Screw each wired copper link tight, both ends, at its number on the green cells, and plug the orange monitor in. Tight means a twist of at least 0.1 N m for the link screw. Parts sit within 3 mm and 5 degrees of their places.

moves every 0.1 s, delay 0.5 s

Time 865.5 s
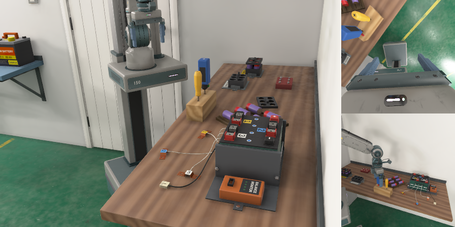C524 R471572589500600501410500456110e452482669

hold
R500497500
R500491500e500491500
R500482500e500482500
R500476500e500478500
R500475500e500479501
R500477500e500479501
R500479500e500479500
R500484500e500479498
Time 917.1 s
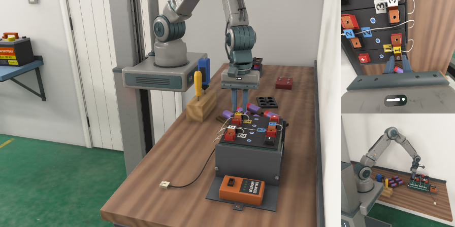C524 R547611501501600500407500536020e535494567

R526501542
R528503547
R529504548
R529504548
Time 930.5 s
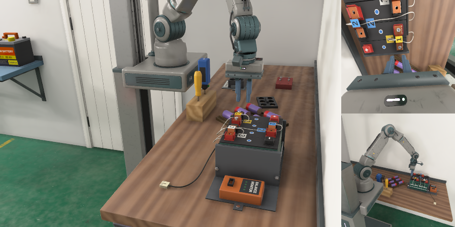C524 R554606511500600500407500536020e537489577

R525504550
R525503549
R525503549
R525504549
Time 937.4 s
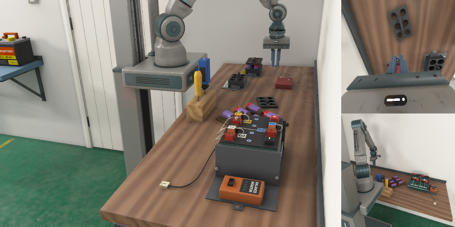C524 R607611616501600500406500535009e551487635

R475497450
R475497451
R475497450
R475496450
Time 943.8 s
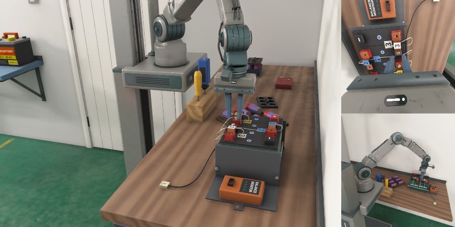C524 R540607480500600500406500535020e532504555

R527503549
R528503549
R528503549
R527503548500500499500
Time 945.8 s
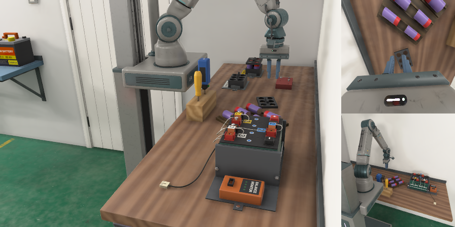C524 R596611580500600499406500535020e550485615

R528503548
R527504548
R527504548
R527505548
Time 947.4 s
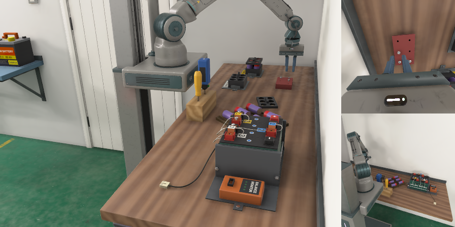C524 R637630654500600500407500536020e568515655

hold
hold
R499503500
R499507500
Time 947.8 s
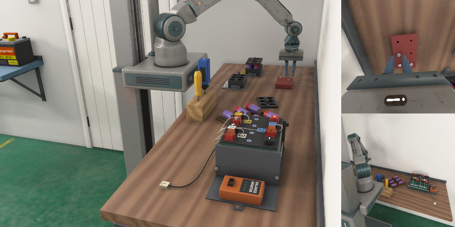C524 R637635654500600500407500536020e570519656

R499510500500499500500
R499510500
R499508500
R499506500
R500505500
R500504500
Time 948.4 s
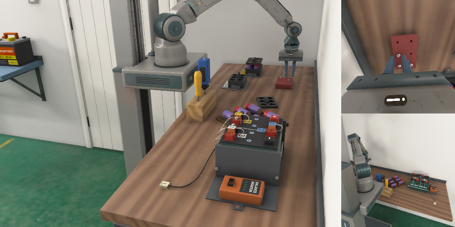C524 R637637654500600500407500536020e571520656

hold
hold
hold
R500499500500500501480
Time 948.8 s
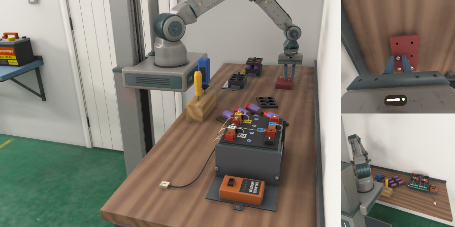C524 R637640654500600500406500535020e571521656

hold
R500500500500500500500
hold
hold
hold
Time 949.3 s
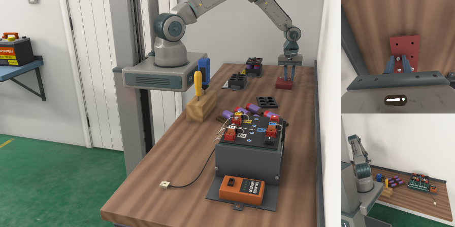C524 R637641654500600500406500535020e572522656

R499496500
R499491500
R500485499
R500481499
R498473496
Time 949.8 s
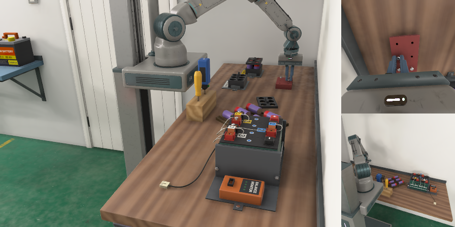C524 R637641654500600500406500535009e572522656

R495466491
R489464480
R483466469
R478471460
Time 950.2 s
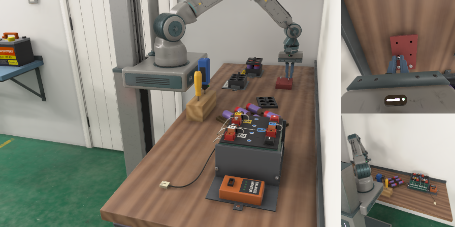C524 R637636654500600500406500535009e571520656

R476478456
R474484453
R474488452
R473491451
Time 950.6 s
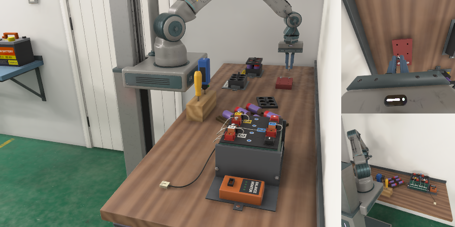C524 R633622648500600500406500535009e566510653

R473493451
R473495451
R473497451
R473497451
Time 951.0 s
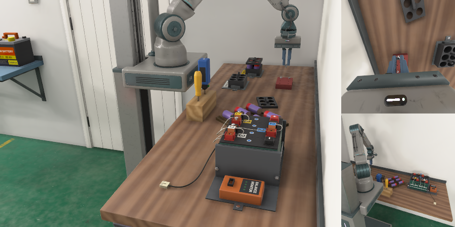C524 R623613629500600500406500535009e559497643

R473497451
R473497451
R473497450
R473497450
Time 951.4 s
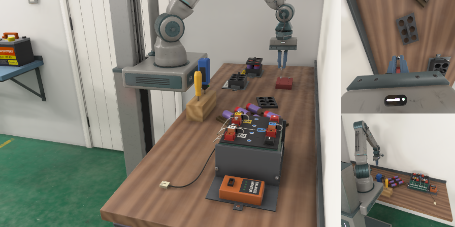C524 R611611607500600500406500535009e554489632

R473497451
R473497451
R473497451
R473497450
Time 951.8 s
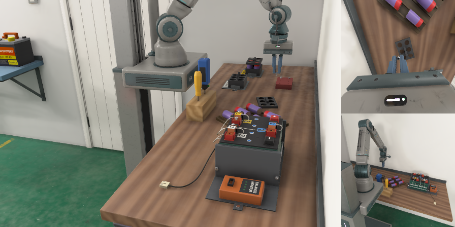C524 R600609586500600500406500535009e551485620

R473497450
R473497451
R473497451
R473497451499500501500
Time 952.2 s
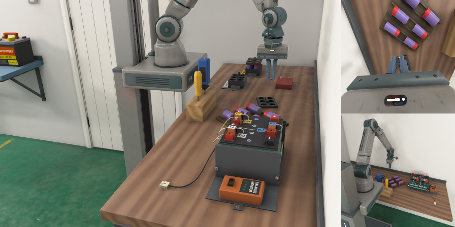C524 R588608565500600500406500535009e547484608

R473497451
R473497451
R473497451
R473497451e495512472
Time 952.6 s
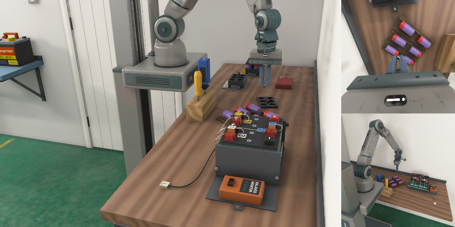C524 R575607540500600500406500535009e543485593

R473497451e495514472
R474497451
R473496451
R473496451
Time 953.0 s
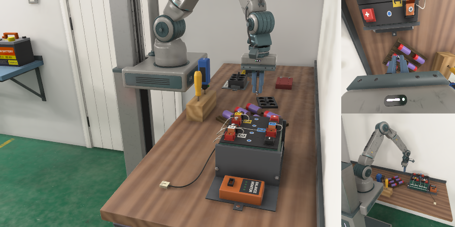C524 R564605519500600500406500535009e540488581

R473497451
R474498451
R474500453
R477503459
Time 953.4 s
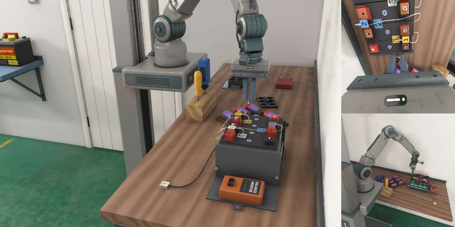C524 R552604498500600500406500535009e537495569

R481506466
R488510476
R493513486
R497511494
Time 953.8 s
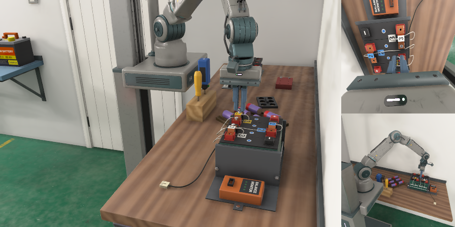C524 R542603479500600500406500535009e533502558

R499507499
R500503500
R500502500
hold
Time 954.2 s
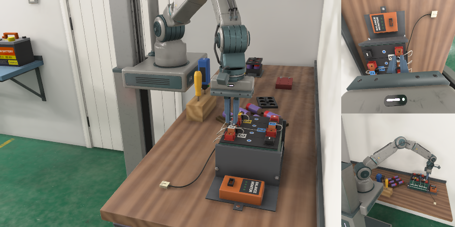C524 R535607465500600500406500535009e528513546

hold
hold
hold
hold
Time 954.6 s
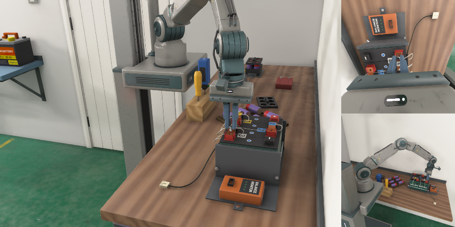C524 R535609465500600500406500535009e528514546

R500502502
R499504503
R499505503
R499504502
R500505501
R500506500
R500505500
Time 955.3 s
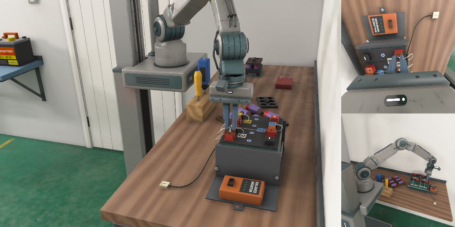C524 R535610465500600500406500535009e528514546

R500504500
hold
hold
R500501501500500500511
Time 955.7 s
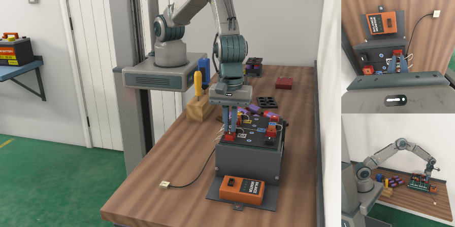C524 R534612466500600500406500535009e528515546

hold
hold
hold
hold
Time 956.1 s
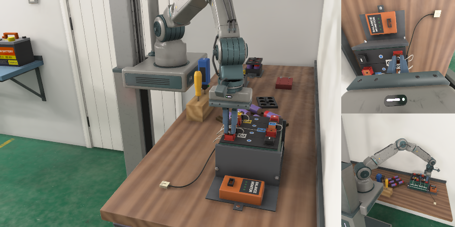C524 R534613466500600500406500535009e528515545

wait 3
R500499500
R500496500
R500493500
R500488500
R501484502
R504485509
